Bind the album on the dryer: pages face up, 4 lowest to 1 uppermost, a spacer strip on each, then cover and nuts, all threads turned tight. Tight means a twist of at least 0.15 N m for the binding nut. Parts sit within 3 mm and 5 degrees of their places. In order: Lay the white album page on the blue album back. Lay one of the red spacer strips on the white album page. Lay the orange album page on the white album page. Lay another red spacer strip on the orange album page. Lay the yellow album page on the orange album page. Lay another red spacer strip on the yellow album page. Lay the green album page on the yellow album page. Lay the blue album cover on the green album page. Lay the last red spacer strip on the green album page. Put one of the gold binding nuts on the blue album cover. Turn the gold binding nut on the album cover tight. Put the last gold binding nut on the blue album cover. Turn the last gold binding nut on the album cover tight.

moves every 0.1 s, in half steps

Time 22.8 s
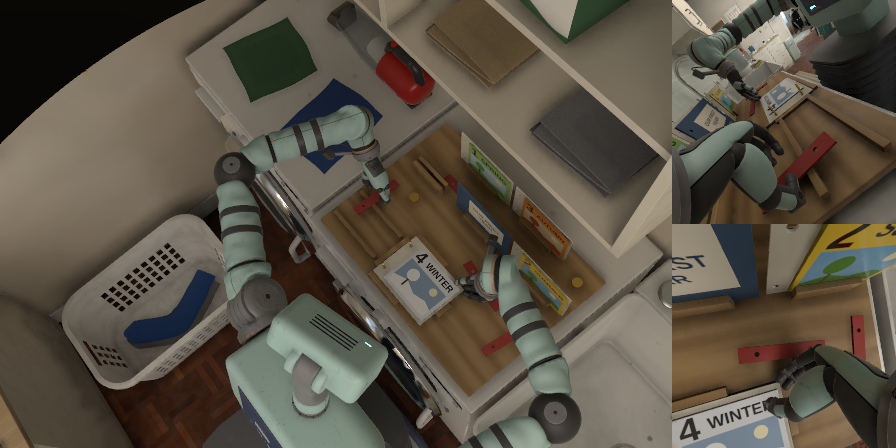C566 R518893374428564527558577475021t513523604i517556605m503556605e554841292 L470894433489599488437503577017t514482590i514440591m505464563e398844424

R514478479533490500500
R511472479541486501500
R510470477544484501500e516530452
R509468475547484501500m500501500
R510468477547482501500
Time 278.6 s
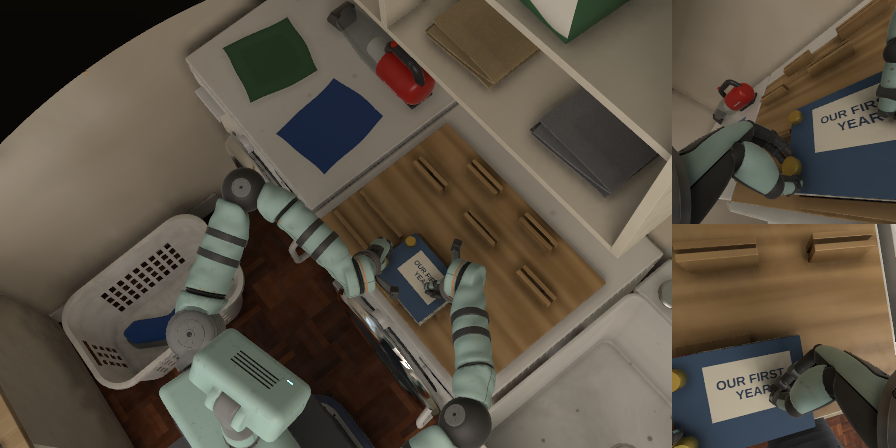C566 R500891372427562527558578479000t512531603i518539604m504536603e514828289 L474890389501600500480500402023t512478604i520443605m505443605e412823403

L502500496501536502500i499500500m500499500
L498500497501590502500t501494498i499501499m500501499
L496500498501606502500t501490497i499503498m500504498e381546543
L499500498500608500500t501490497i500504499
L503500498500608500500t500490498i500506499m500504499
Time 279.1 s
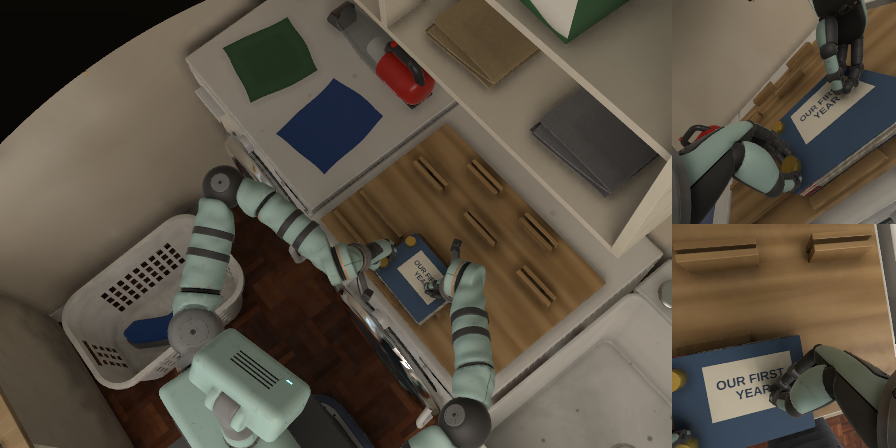C566 R500891372427562527558578479000t512531603i518539604m504536603e514828289 L473890389499600500422500438019t514475604i520444605m505444604e395831410

L503500498500608500500t499491498
L500500497499608498500m500504499
L502500499499606498500t500490497m500505499
L504500499499602498500
L503500498499602498500
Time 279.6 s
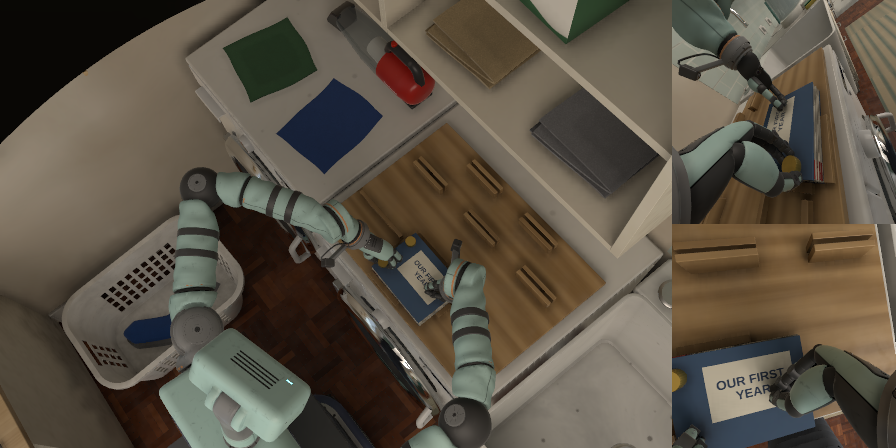C566 R500891372427562527558578479000t512531603i518539604m504537603e514828289 L473890389499600501405499532018t514475604i520445605m505444605e384835412

L503500498497606500500
L505500496497608500500t499495499i499503499m500503499
L503500495497608500500t500499500i500501500m500501500
L503500495497588500500t500501500i500499500m500499500e559520491
L502500496497546500500t500501500i500498500m500498500
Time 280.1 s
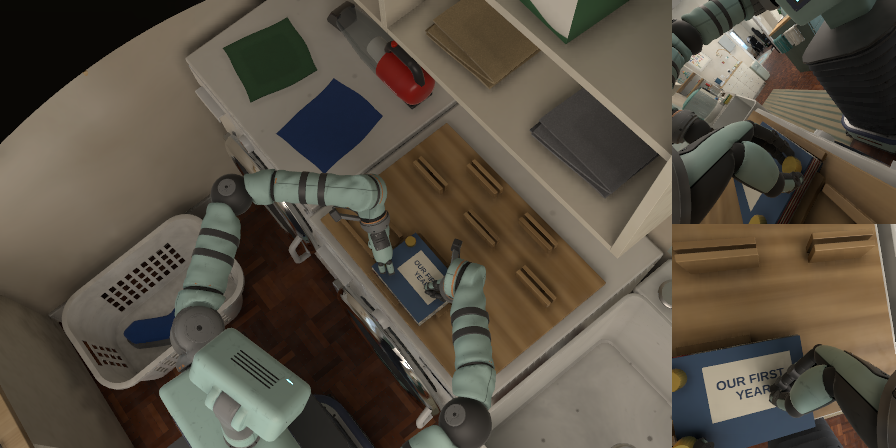C566 R500891372427562527558578478000t512531603i518539604m504536603e514828289 L474890389501600500471500596020t514477604i520444605m505444605e399843411

L501500494500514500500t499501500i500497500m500497500
Lt499501500i500497500m500497500
Lt500501500
Lt500501499
L502500499
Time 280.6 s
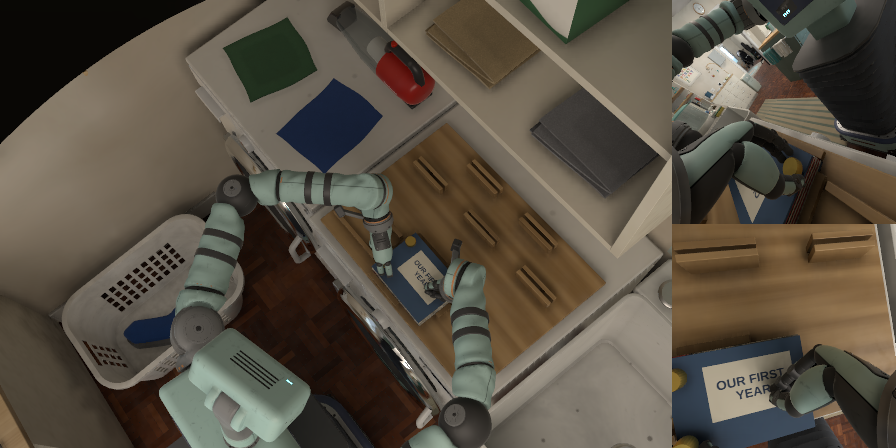C566 R500891372427562527558578479000t512531603i518539604m504536603e514828289 L474890389501600500477501597026t514480604i520441605m505441605e401843410

L503502500
hold
Lt499501500
Lt499501501
Li500499500
L500500497500494500500
L500502497500458500500t500501500m500499500
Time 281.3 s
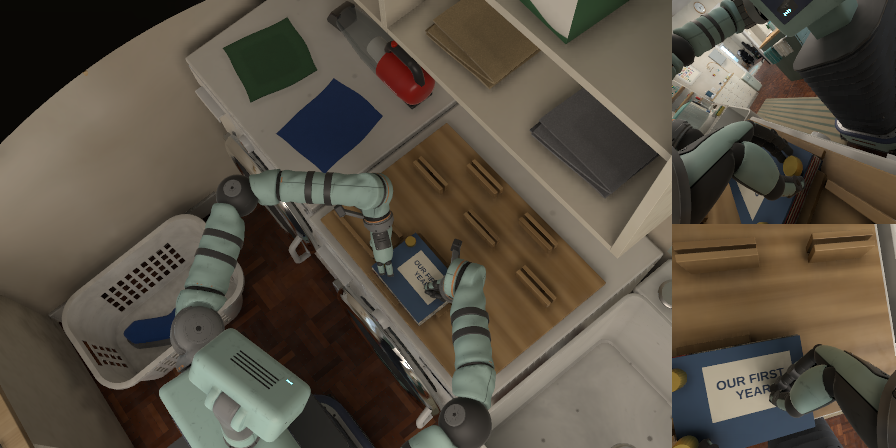C566 R500891372427562527558578479000t512531603i518539605m504537603e514828289 L474890389501600500475501597028t513481605i520440605m505440605e400843410

L500504497501418502500
L499502498500398500500
L500502497500392500500
L502502496500394500500
L501502494500396500500
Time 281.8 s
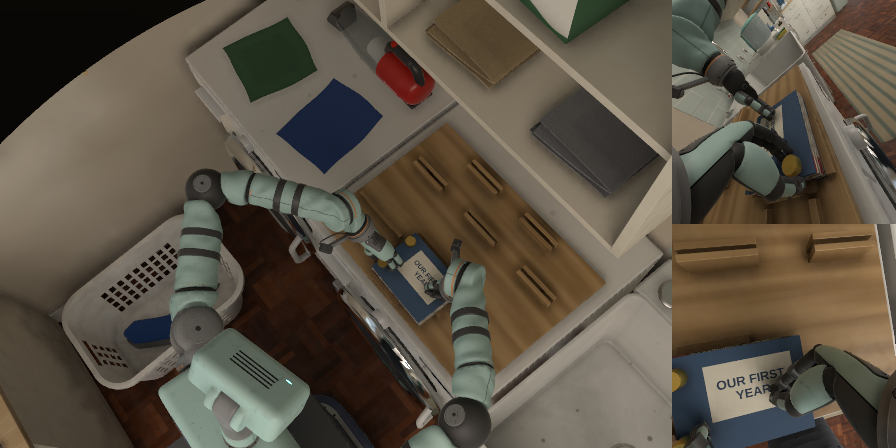C566 R500891372427562527558578479000t512531603i518540605m504537603e514828289 L474890389500600501408499540030t513482604i520440605m505440605e385836412

L501500494500398500500
L501500494500398500500e500482497
L502500496502396499500
L505500496502392499500
Ri500500499 L505502496500390500500
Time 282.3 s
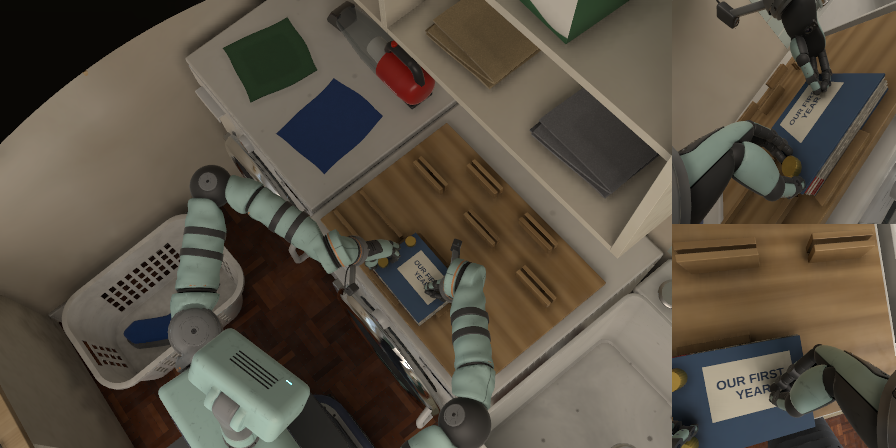C566 R500891372427562527558578479000t512532603i518540605m504537603e514828289 L474890389500600500416500446030t513482604i520440605m505440605e393830410

L503502498500390500500t500499500i500501500e574470480
L503500498501392502500t500495500i500505500m500504500
L502500496501396502500
L500500497501456502500t500495500i500504500m500504500
L500500497501542502500t500498500i499500500m500500499
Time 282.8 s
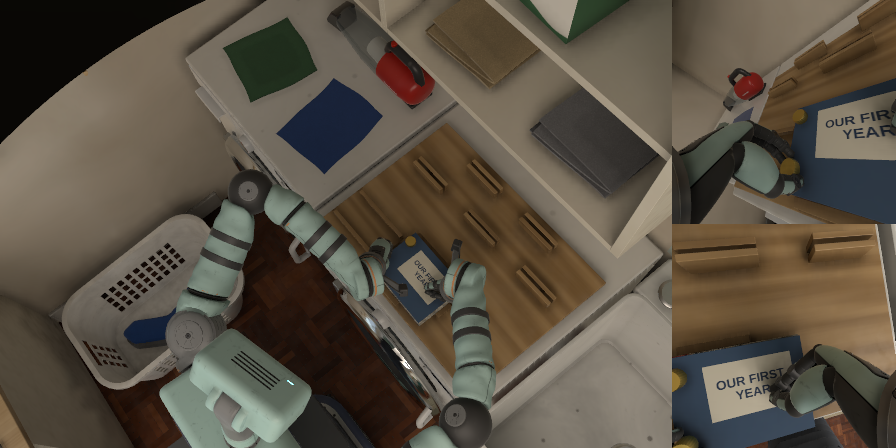C566 R500891372426562527558578479000t512531603i518539604m504536603e514828289 L474890389500600500483500401022t513478605i520444605m505443605e413821402

L498502497501594502500t500494498i499502499m500501499
L497502500501606502500t501488497i499504499m500504499
L499500498500608500500t500487496i500505499m500505499
L502500499500610500500t500486496i500506499m500506499
Ri500501500 L502502499500610500500
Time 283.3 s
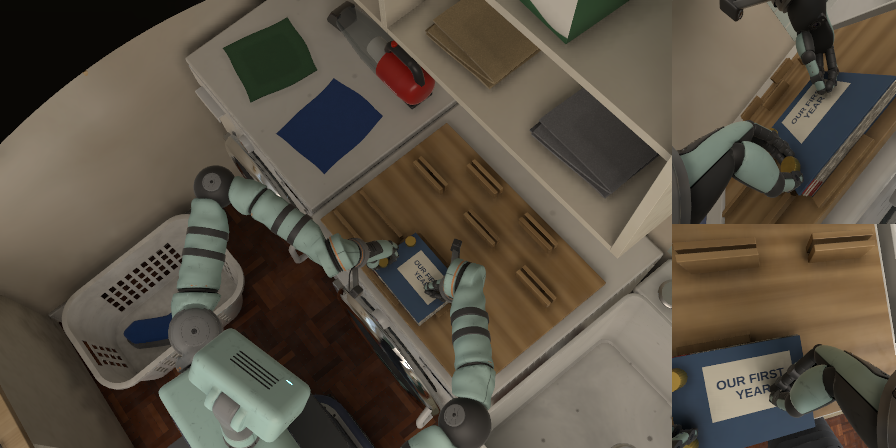C566 R500891372427562527558578479000t512531603i518539604m504537603e514828289 L474890389499600500410499457018t515476604i520446605m505444605e390832411

L502502499500606500500t499487496i499506498
L503500500499604498500
L503500500499604498500
L504500499498604497500
Rt500503499 L504500499497606500500
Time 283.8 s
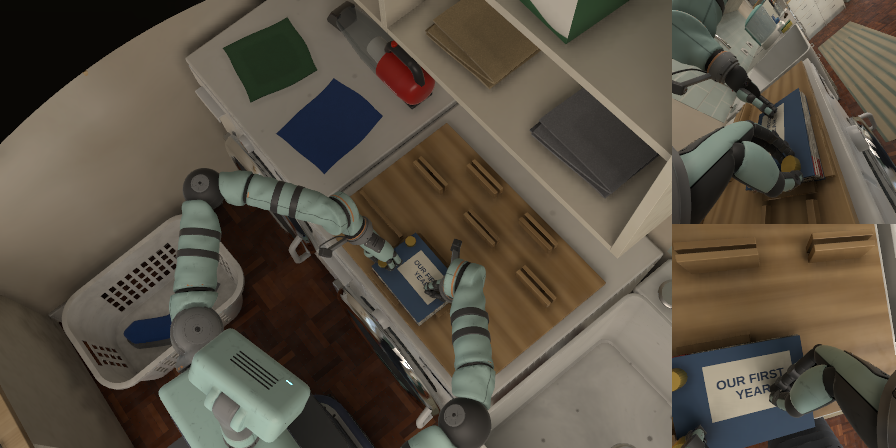C566 R500891372427562527558578479000t512531603i518539604m504537603e514828289 L473890389500600501414499552018t515475604i520446605m505445605e386837412

L504500499497608500500t499494498i499503499m500503499e548540500
L505500496497610500500t499500500i500501500m500499500
L505500496499560498500t500501500i500499500
L505500496499474498500t500501500i500498500m500498500
L500500497500414500500t500501500i500498500m500497500e425478508
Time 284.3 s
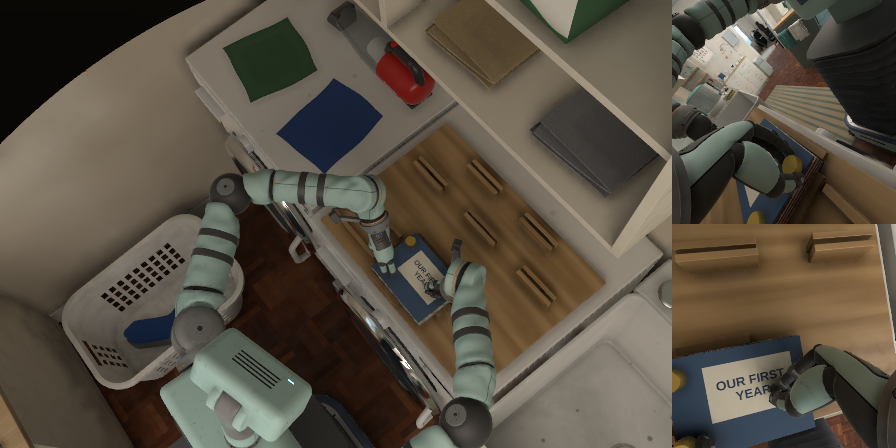C566 R500891372427562527558578478000t512531603i518539604m504536603e514828289 L474890389501600500454500589022t515478604i520444605m505443605e395842411

L499500498500394500500t500501500i500498500
L500500497500394500500t500501500
L502500496500396500500t500502500i500499500
L501502494500398500500t499502500i500499500m500499500
L501502494500398500500i500499500
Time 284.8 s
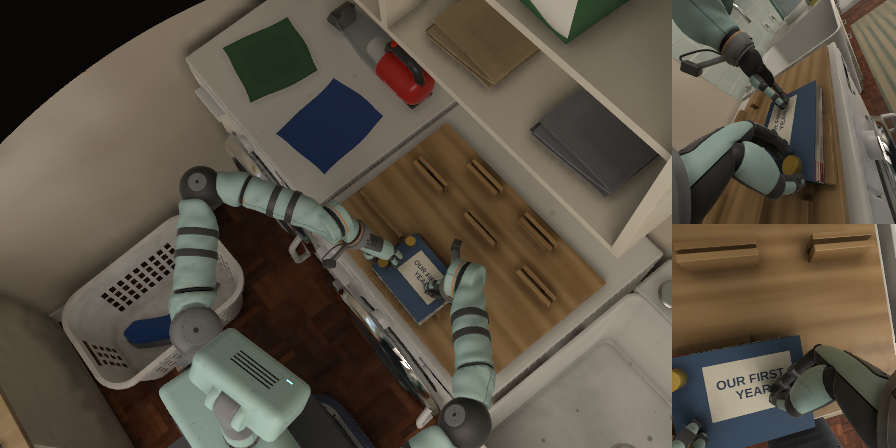C566 R500891372427562527558578479000t512531603i518539604m504536603e514828289 L474890389499600501401499511026t515480604i520442605m506441605e384832411

L503500495499396498500t498501500i500499500
L505500496500392497500t499501500i500499500
L503500498502392499500t499501500
L503500498501390502500e573476483
L503502498501390502500t499496500i500504500m500504500
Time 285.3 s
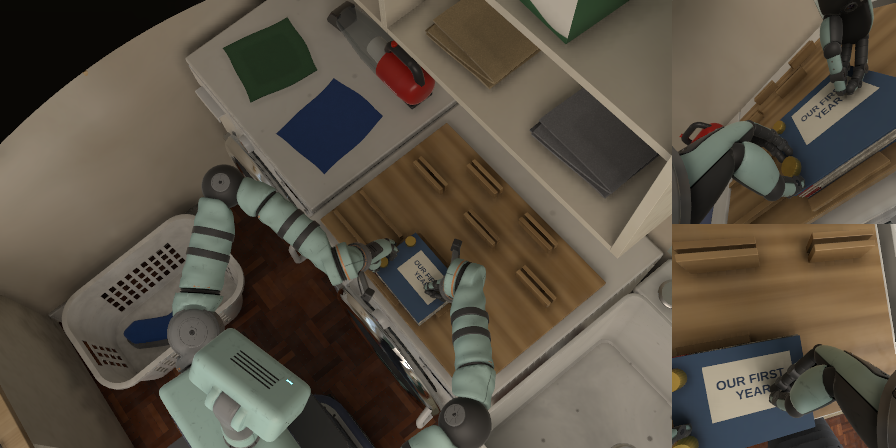C566 R500891372427562527558578478000t512531603i518539604m504536603e514828289 L474890389500600500438500422028t513481604i520440605m506440605e401827408

L503500498501392502500
L500500497501426502500t500496500i500504500m500505500
L500500497501508502500i499500500m500500499
L500502497501578502500t501493498i499501499m500502499
L499502498501604502500t501488497i499504499m500504498
